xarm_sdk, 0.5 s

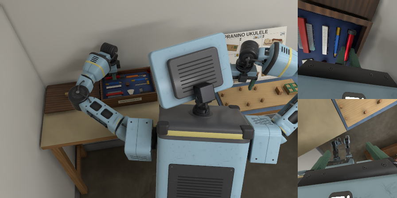R 322 -174 272, 0 0 -100, 0 -100 0, 110. L 542 455 72, 5 1 -100, 97 24 5, 15. Base. Camera -486 137 1183, 62 7 -79, 8 -100 -3
right.set_servo_cartesian([321.9, -173.8, 272.1, -180.0, 0.0, -0.1])
right.set_gripper_position(850)
left.set_servo_cartesian([542.3, 454.9, 72.0, 177.0, 0.0, 104.2])
left.set_gripper_position(113)
base.move(0.0, 0.0, 0.0)

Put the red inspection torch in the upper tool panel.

left.set_servo_cartesian([542.6, 454.8, 65.1, 177.0, 0.0, 104.2])
left.set_gripper_position(75)
base.move(0.0, -0.1, 0.0)
